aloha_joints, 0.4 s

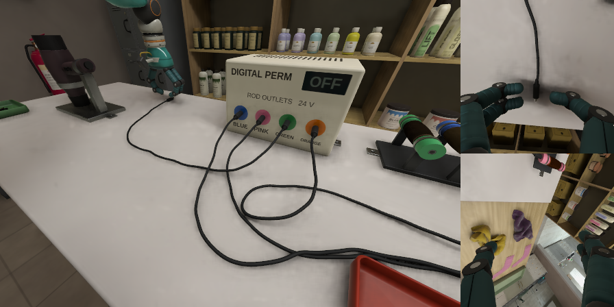R joints 1 125 22 132 -105 57 -138, 452 -339 281, 70 -15 -70, 66 49 56, 126, tips 0 -75 146, 12 74 147, -12 74 147. L joints 76 85 -92 58 112 -65 -85, 459 633 22, 4 4 -100, -35 94 2, 36, tips 0 26 129, 12 -27 131, -12 -27 130. Torso joints 476. Base. Head 43 35. Camera 172 60 195, 60 56 -58, 68 -73 0
[1.323, 1.480, -1.608, 1.005, 1.956, -1.140, -1.476, 0.29, 0.000, 0.026, 0.129, 0.012, -0.027, 0.131, -0.012, -0.027, 0.130, 0.010, 2.187, 0.379, 2.303, -1.825, 1.000, -2.415, 1.00, 0.000, -0.075, 0.146, 0.012, 0.074, 0.147, -0.012, 0.074, 0.147, 0.476, 0.000, 0.000, 0.000, 0.750, 0.619]

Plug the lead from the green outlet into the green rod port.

[1.280, 1.455, -1.605, 0.996, 1.963, -1.097, -1.476, 0.21, 0.000, 0.023, 0.129, 0.012, -0.020, 0.130, -0.012, -0.020, 0.130, 0.009, 2.187, 0.379, 2.302, -1.825, 1.000, -2.415, 1.00, 0.000, -0.075, 0.146, 0.012, 0.074, 0.147, -0.012, 0.074, 0.147, 0.476, 0.000, 0.000, 0.000, 0.750, 0.619]
